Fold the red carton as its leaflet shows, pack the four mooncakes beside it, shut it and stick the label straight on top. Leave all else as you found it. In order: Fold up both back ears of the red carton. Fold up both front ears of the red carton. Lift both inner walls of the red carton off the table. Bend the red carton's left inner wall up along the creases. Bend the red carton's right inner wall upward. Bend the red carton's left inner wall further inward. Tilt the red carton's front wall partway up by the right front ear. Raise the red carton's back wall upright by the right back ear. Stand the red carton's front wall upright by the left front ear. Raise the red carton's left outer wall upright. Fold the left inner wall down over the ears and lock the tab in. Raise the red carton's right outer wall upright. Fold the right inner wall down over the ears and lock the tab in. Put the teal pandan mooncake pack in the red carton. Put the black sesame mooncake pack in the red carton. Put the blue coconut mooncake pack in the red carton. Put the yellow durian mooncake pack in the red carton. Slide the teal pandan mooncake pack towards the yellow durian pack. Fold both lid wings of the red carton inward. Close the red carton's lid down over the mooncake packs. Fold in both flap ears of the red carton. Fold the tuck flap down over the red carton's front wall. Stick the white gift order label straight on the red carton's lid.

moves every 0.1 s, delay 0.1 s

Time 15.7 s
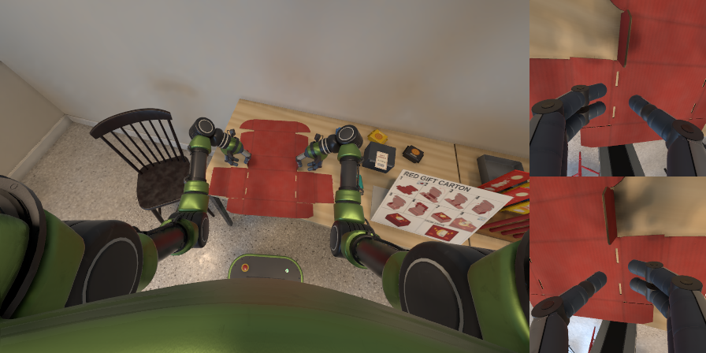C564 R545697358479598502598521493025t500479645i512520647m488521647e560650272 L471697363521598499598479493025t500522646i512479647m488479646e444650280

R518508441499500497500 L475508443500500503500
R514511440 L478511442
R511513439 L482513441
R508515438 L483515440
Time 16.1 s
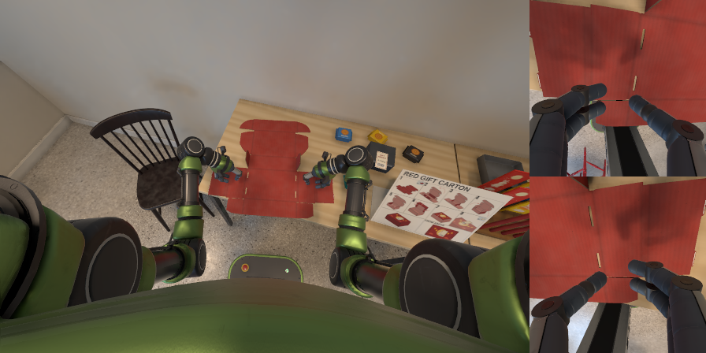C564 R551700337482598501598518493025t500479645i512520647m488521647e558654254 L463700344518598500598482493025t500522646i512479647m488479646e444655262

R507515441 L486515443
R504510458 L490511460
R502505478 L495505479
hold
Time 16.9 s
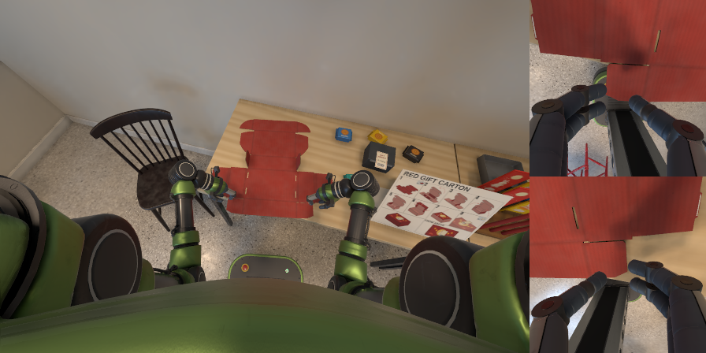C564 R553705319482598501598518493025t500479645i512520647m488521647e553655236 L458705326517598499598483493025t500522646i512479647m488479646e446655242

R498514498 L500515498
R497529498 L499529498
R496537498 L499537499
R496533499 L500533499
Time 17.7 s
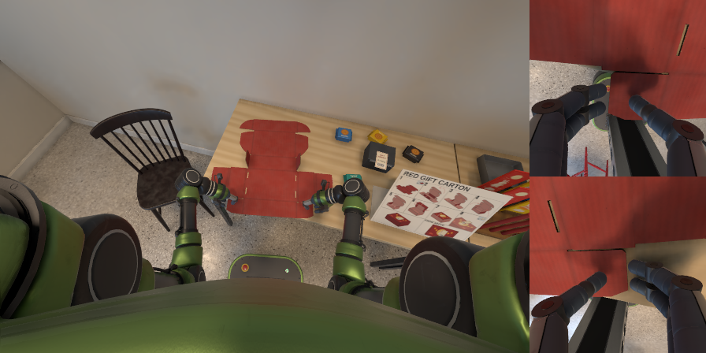C564 R552720319482598500598518493025t500479645i512520647m488521647e553655236 L458720326517598499598483493025t500522646i512479647m488479646e446655243

R496502499 L504501499
R492501500i500501500 L508500499
R488501500 L511499499
R488501499 L511499499
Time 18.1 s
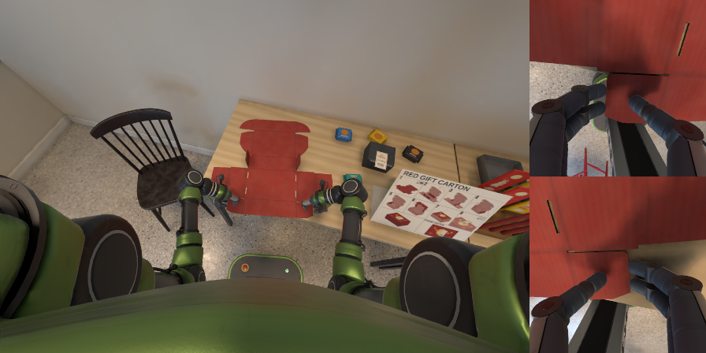C564 R550721320483599501598517493024t500479645i512520647m488521647e553655236 L460721326517599499598483493025t500522646i512479647m488479646e446655244

R491501499 Li500501500
Rm500497499 Lm500504500
R496500498i500495499m500494499 L503498499i500506499
R496497498i500493499m500492499 L502495499i500507499m500507500
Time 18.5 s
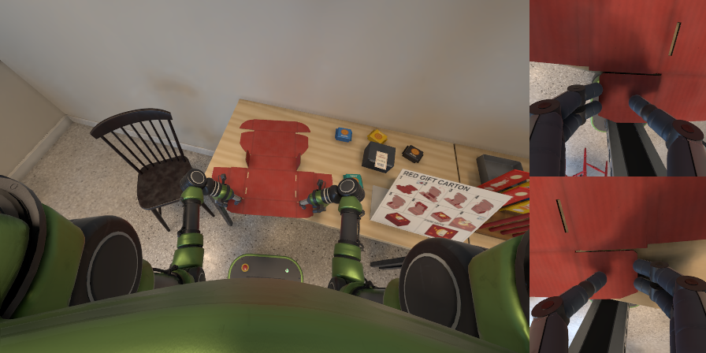C564 R548720320484599501598516493030t500479645i512526647m488526647e553655236 L462721326517599499598483493030t500522646i512474648m488474647e446655243

R496494499i500492499 L503492499i500508499m500509499
R497491499i500492498m500491498 L502490499i500508498
R497487499501500502500i500490498m500490498 L503488498500501498500i500510498m500510498
R496486499i500489497m500489497 L504487498i500511497m500511497
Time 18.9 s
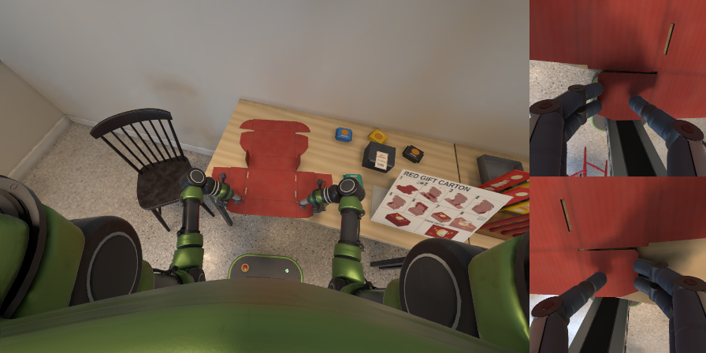C564 R548718319483599501598517493030t500479645i512526648m488526648e553655235 L462718326517599499598483493030t500522646i512475648m488475648e446655242

R495485499501500503500i500488497m500488497 L504485498500500496500m500512497
R494485499500500504500i500488497m500487496 L505485498499500496500i500512496m500513496
R492483499500500505500i500487497m500486496 L507484498499500495500i500513496
R490483499500500505500i500486496m500486496 L510484498i500513496m500513496
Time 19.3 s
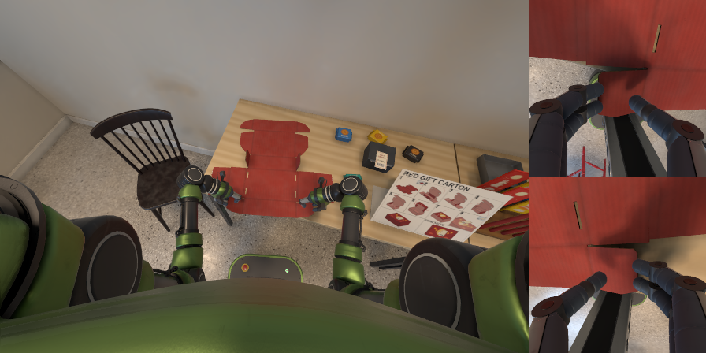C564 R547713320481598501598519493029t500479645i512525647m488525648e553655234 L463713326519598499598481493028t500522646i512476647m488476648e446655242

R488483499i500486496m500485496 L512484498500500496500i500513496m500513496
R486485500500499504500i500486496 L513485498500500496500i500513496m500513496
R488491499m500487496 L511491498m500513497
R492497499m500489497
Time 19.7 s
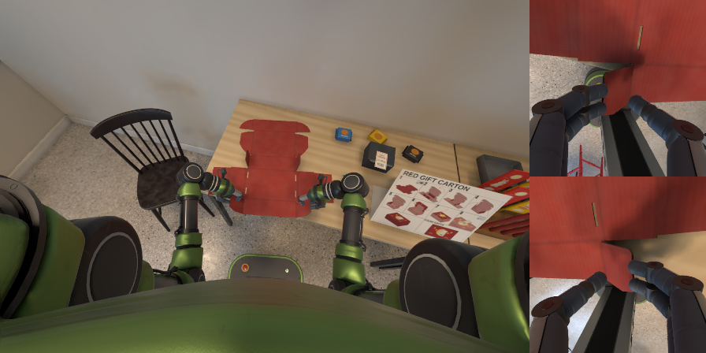C564 R544707320478598502597522493023t500479645i512518646m488518646e553655235 L466707326522597499597478493022t500522646i512482645m488482645e446655243

Li500506499m500506499
Ri500497500m500496500 Li500502500m500503500
Ri500500501m500499501 Li500499502m500500502
Ri500502502m500502502 Li500497502m500498502
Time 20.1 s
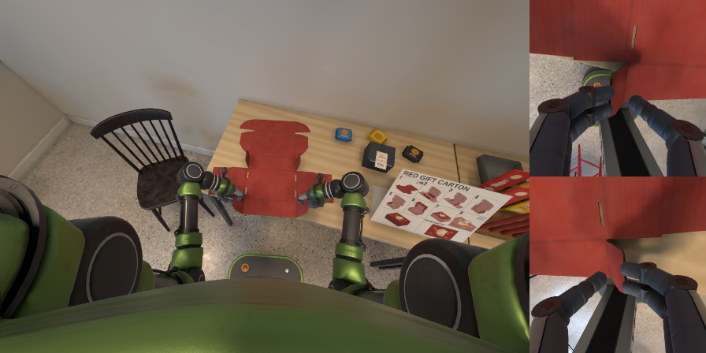C564 R543706320477597502597523493016t500479645i512512643m488511643e553655235 L467706326523597499597477493016t500522646i512488643m488488643e446655243

R499505499i500504503m500504503 L500505499i500495503m500496503
R508509498i500505503m500505503 L492509499500500500500i500495503m500496503
R517514497500500500500i500505503m500505503 L482514500500500501500i500495502m500496502
R522519497500500499500i500503502m500503502 L478518500i500497501m500498501
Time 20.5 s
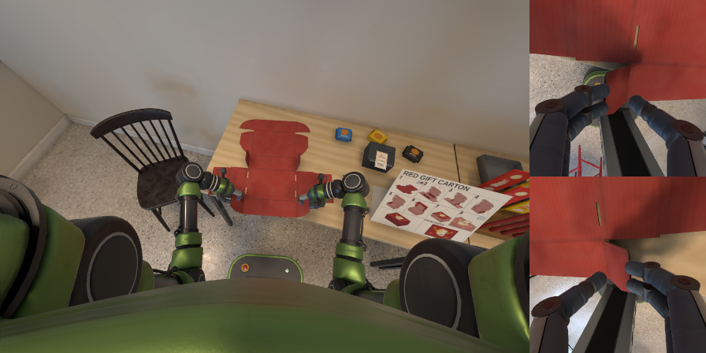C564 R545707320477597502597523493022t500479645i512517646m488517646e553655235 L465707326523597499597477493022t500522646i512482647m488482647e446655242

R520520497500500498500i500503501m500502501 L479520501500500501500
R514523498i500502500m500502500 L486523500m500498500
R506525498 L493526499
R496520499500500501500m500501499 L503520499500500499500
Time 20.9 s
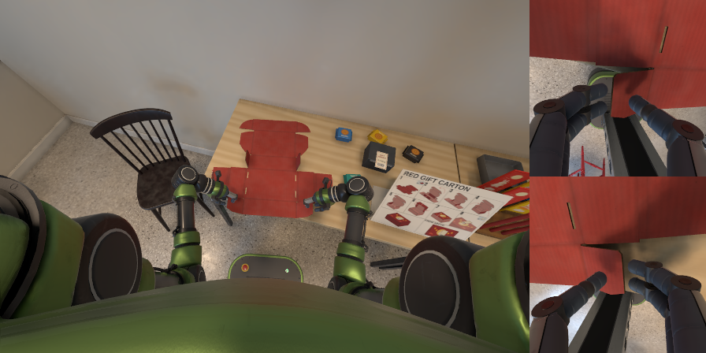C564 R551714319478598502597522493024t500479645i512520647m488520647e553655235 L459714326522597498597478493024t500522646i512480647m488480647e446655244

R488509500500500503500 L511509498500500498500
R482494501 L518494498
R479482501 L521483497
R477476500 L523476497
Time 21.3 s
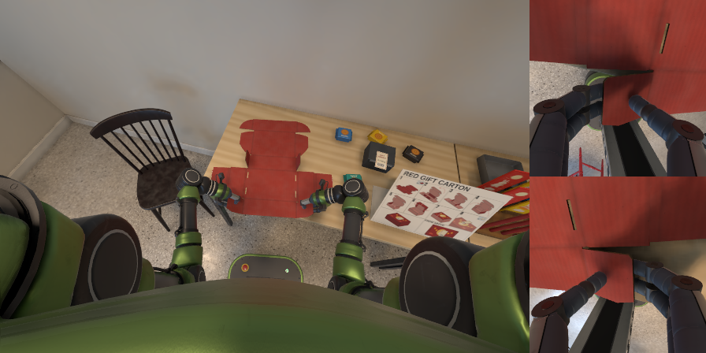C564 R547717319476597501597524493025t500479645i512521647m488520647e553655236 L463717325524597498597476493025t500522646i512480647m488479647e446655243

R476475500 L524475497
R473478501 L527478497500500499500
R471482501500500502500 L529481497500500498500
R469487501500500503500i500499499 L531486497500500496500
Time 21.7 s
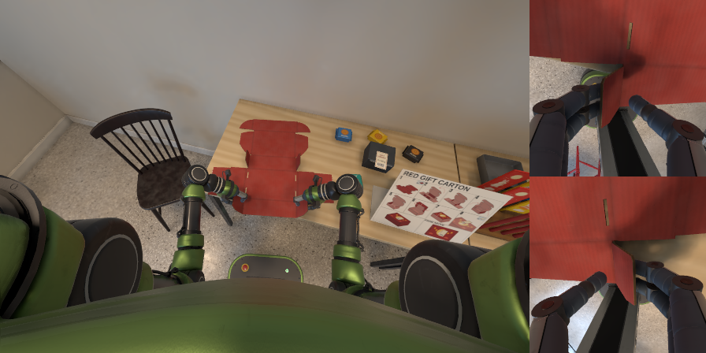C564 R539709320476597501597524493025t500479645i512521647m488521647e553655234 L471709325524597498597476493025t500522646i512479647m488479647e445655241

R468491501501500505500m500499500 L532491497500500495500i500501499
R467497501501500508500 L533498497499500492500m500501499
R468503501501500511500 L532503497499500490500
R470510502501501514500 L530510497499500486500
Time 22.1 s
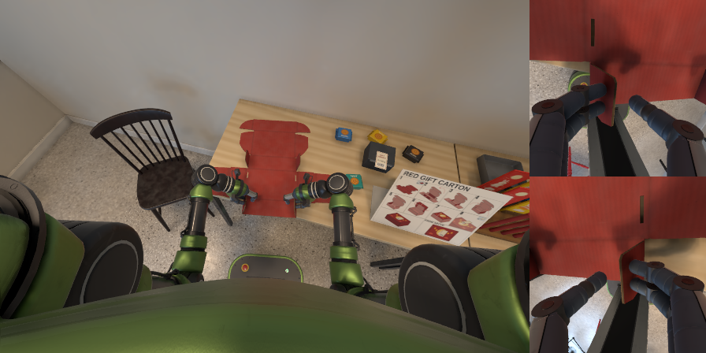C564 R527706321470595502595530493025t500479645i512521647m488521647e554655232 L482706324530595498595470493025t500522646i512479647m488479647e444655240

R473516502501501515500m500498500 L527516497500500485500
R477523501501500514500m500499500 L523523497500500485500
R481525500501500512500 L519525498500500488500
R488519499501500508500m500499500 L512519498499500492500
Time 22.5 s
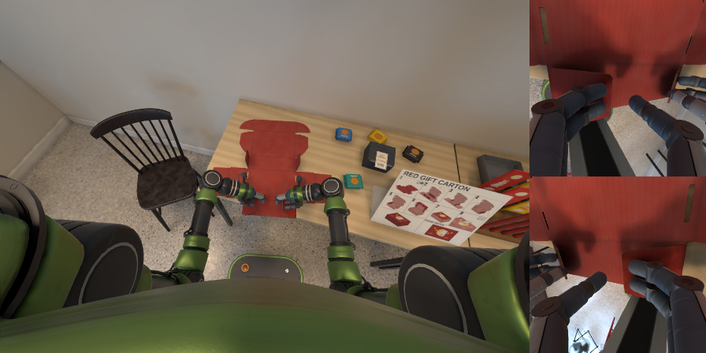C564 R518712322455589503589545493025t500479645i512521646m488521647e555655234 L492712323545589497589455493025t500522646i512479646m488480646e444655242

R495508499 L504508499
R506493499500500498500 L494493500500500502500
R515481498500500493500 L484480500501500507500
R522472498500500489500 L478472500501500511500
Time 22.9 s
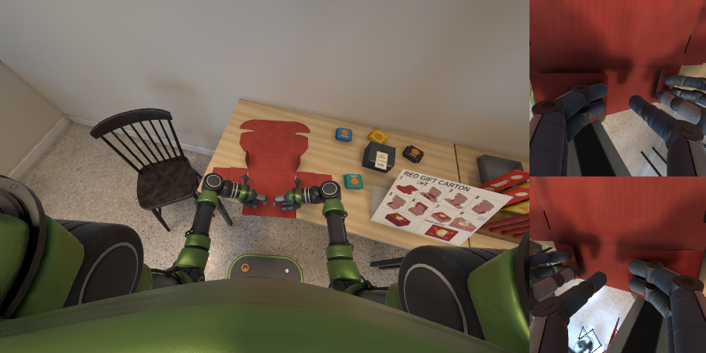C564 R517714321452587503587548494024t500479645i512520646m488519647e555655235 L493714323548588496587452494024t500522646i512480646m488480646e444655243

R525468497499500488500 L475468501501500512500
R529466499499500487500m500501500 L472466502501500513500
R532466501499500486500 L468466506501500514500
R539471509499500487500 L463471514501500513500
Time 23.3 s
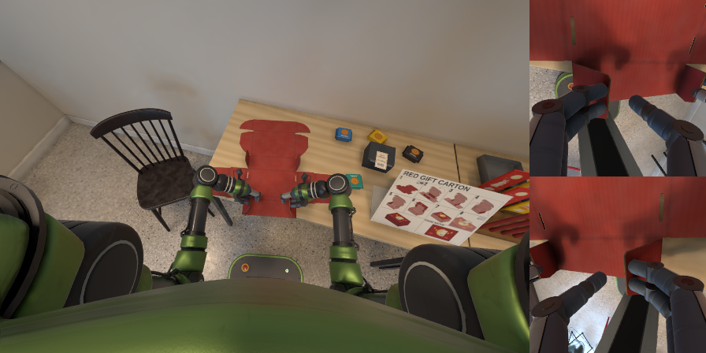C564 R526704321465593503593536493024t500479645i512520646m488520647e554655233 L484704324535594497593465493024t500522646i512480646m488480646e444655241

R544478517499500488500 L459478523501500512500
R550487526499500491500 L454487533500500509500
R552494531500500492500 L452494538500500507500
R551499531503501494500 L453500539500500506500
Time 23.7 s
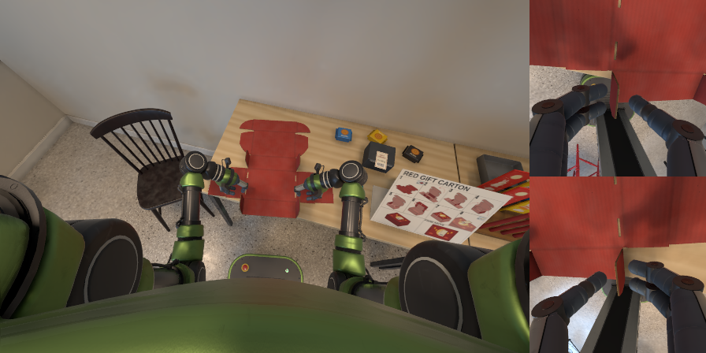C564 R542697328477597502597523493025t500479645i512520646m488520647e555655240 L469697333523597498597477493024t500522646i512480646m488480646e445655248

R548502527507501495500 L457503535500500505500
R543504521512502495500 L461505529501500504500
R539506515517503496500 L465506523501500503500
R534507510520504496500 L468508518
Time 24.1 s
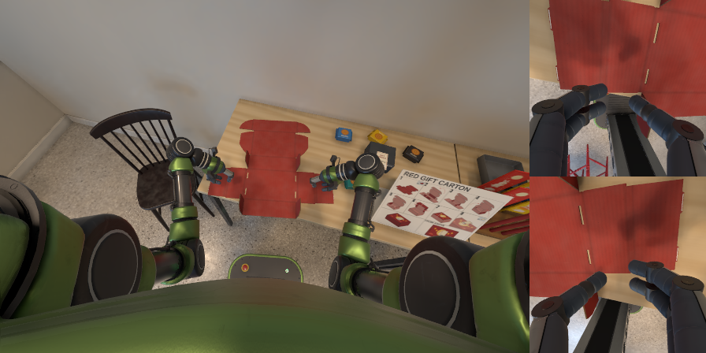C564 R558698336483598511598518493025t500479645i512520646m488520647e557655248 L454698344518598499598482493024t500522646i512480646m488480646e443655260

R532509507523504497500 L470510516
R530510507524504497500 L471511515500500501500
R530511507525504497500 L472511516
R530511507525504497500 L472512515500500502500
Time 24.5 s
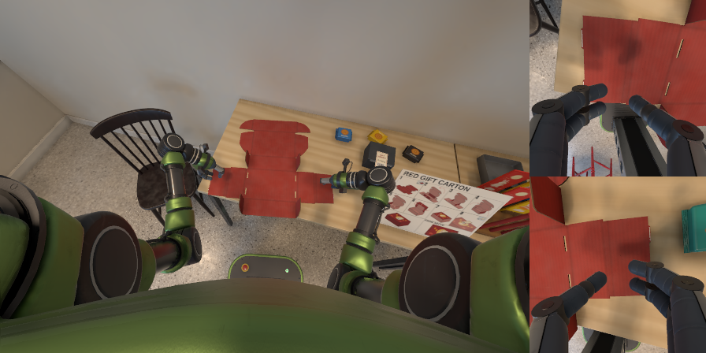C564 R569701341487592537598517493025t500479645i512520646m488520647e556655243 L444702351517599499598483493024t500522646i512480646m488480646e440653268

R528510506523504497500 L473511514
R520507504516503498500 L481507509
hold
R503500500503501499500
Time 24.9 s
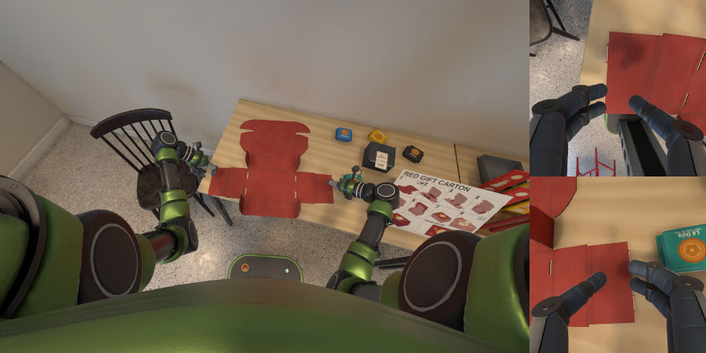C564 R578704343491581558598516493025t500479645i512520646m488520647e553655238 L436705355516599499598484493024t500522646i512480646m488480646e436651275

L500500499
hold
R500502499 L500502499
R498515498 L500514499
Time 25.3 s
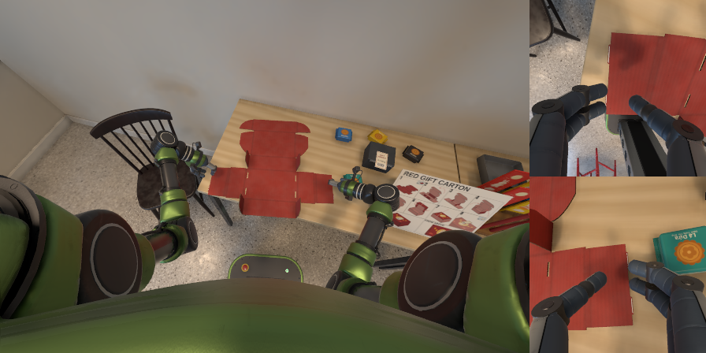C564 R578704344492580560599515493025t500479645i512520646m488520647e552655238 L435705355515599499599484493024t500522646i512480646m488480646e436651275

R497528498 L500528499
R496535497 L500535499
R497532498 L501532499
R497526498 L502526499
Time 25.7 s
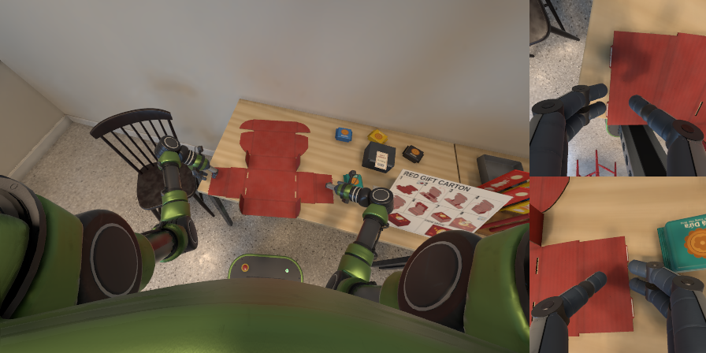C564 R578713343492580559599516493025t500479645i512520646m488520647e552655238 L435714355516599498599484493024t500522646i512480646m488480646e436651276

R498520499 L502520499
R499513499 L502512499
R499506499 L501505499
R496502499 L504501499
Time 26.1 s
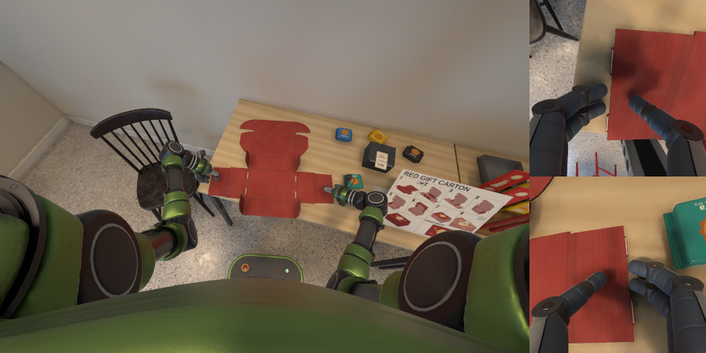C564 R577719343492580560599515493024t500479645i512520646m488520646e553655239 L436721355516599499599484493024t500522646i512480646m488480646e436651277

R492501499 L508500499i500499501m500500501
R488501499 L511500499
R488501500 L511500498
R491501500m500500501 L508500498
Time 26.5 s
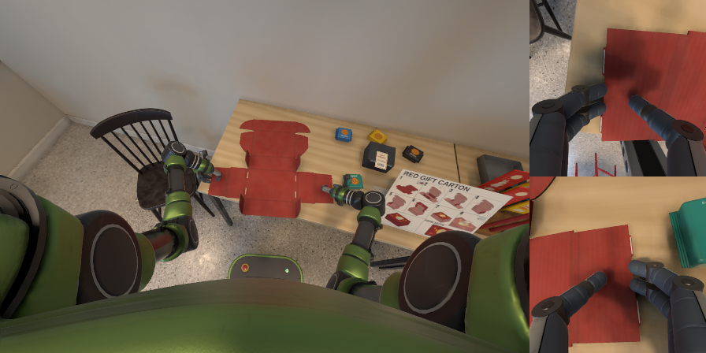C564 R575719343493580560599515493025t500479645i512520646m488522646e553655238 L438721355515599499599485493025t500522646i512479647m488479647e437651276

hold
R496500500m500495500 L503499498i500503499
R497498500m500493499 L502497498i500504499m500505499
R497494500m500491499 L503493498i500505499m500506499
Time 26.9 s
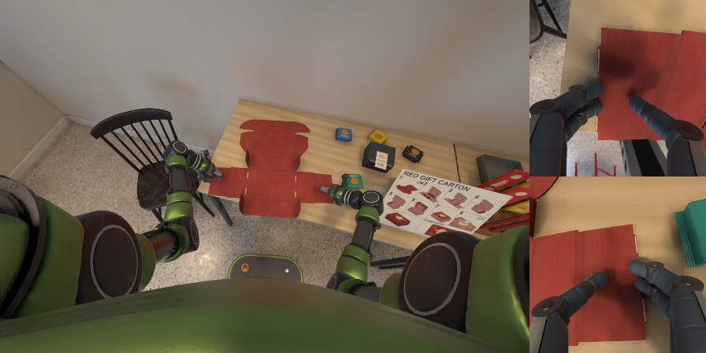C564 R574718344493580559599514492028t500479645i512520646m488527648e552655238 L439720356515599499599485493028t500522646i512476647m488476648e437651276

R497491499m500489498 L503490499
R497487498500500502500m500488497 L503487498500500498500i500506499m500507498
R496486498500500503500m500486496 L503486498500501497500i500507498m500508498
R496485498500500504500m500484496 L504485497500501496500i500508498m500509497
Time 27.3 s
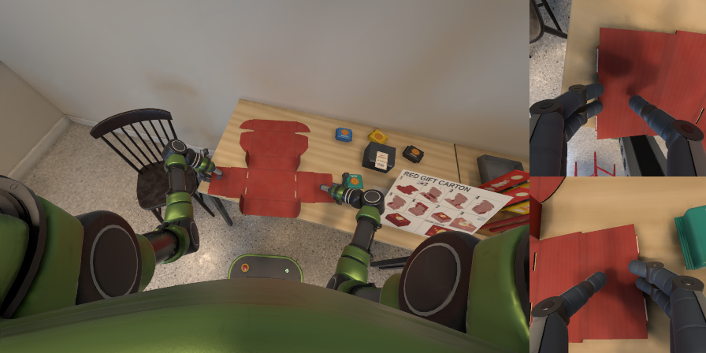C564 R573716343492580559599515492029t500479645i512520646m488528649e552655236 L440717355515599499599485493028t500522646i512476648m488476648e437652275

R495484499501500504500m500482495 L505484498500500496500i500509498
R493483499501500504500m500481494 L508484498500500496500i500509497m500510497
R490483499500499504500m500479494 L510483498499500496500i500510497m500510497
R487483500500499504500m500478493 L512483498i500510497m500510497
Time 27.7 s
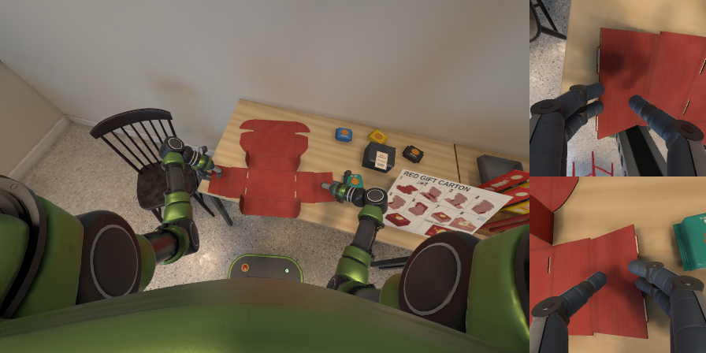C564 R572710344490579560598518492028t500479645i512520646m488528648e551655236 L441712355519598499598481493028t500522646i512477647m488477647e437652274

R486484500500499504500m500477493 L513484498499500496500m500511497
R489490499500500504500m500476492 L511490498i500510497m500511497
R492496499m500475492 Li500510497
hold
